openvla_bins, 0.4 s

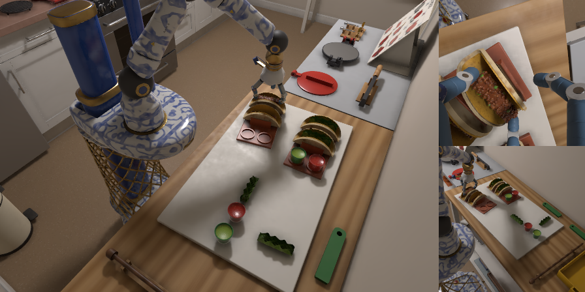R 204 -209 1142, 7 52 85, 98 -18 3, 86, tips 0 -58 146, 36 21 146, -46 29 147. Base. Camera 785, 1 -67 -74

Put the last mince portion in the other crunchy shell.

128 137 138 128 128 128 129 128 128 128 128 128 128 128 128 128 128 128 128
